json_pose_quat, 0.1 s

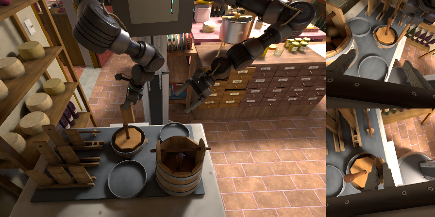R 333 -182 190, -6 -48 -87, -99 12 0, 11. L 416 75 255, 11 -76 -64, -99 -14 0, 110. Base. Camera 973 -92 774, -71 10 -70, 16 99 -1
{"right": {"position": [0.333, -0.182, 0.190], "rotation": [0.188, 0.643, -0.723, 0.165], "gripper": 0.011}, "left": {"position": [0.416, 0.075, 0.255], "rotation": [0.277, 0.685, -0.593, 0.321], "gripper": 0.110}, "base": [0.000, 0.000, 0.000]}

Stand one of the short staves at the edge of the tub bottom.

{"right": {"position": [0.343, -0.183, 0.188], "rotation": [0.188, 0.644, -0.723, 0.165], "gripper": 0.000}}
